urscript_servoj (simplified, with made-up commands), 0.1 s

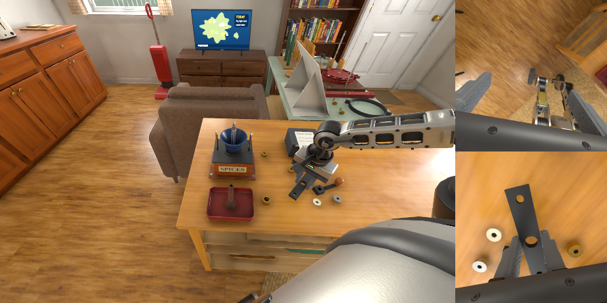R joints 59 88 -93 113 -106 60 -81, 299 -418 51, 0 0 -100, 94 34 0, 28. L joints -25 136 38 94 131 -90 30, 417 288 426, 0 0 -100, 0 -100 0, 110. Torso joints 453. Base. Head -27 46. Camera 112 -37 547, 62 -31 -72, -45 -89 0
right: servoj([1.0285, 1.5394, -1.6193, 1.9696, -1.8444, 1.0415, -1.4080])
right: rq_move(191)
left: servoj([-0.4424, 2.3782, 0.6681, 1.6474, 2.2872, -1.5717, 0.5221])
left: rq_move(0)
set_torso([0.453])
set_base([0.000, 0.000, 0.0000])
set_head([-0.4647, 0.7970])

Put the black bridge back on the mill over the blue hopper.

right: servoj([1.1142, 1.6366, -1.4989, 2.0727, -1.7381, 1.2230, -1.3388])
right: rq_move(216)
set_base([0.000, 0.000, 0.0001])
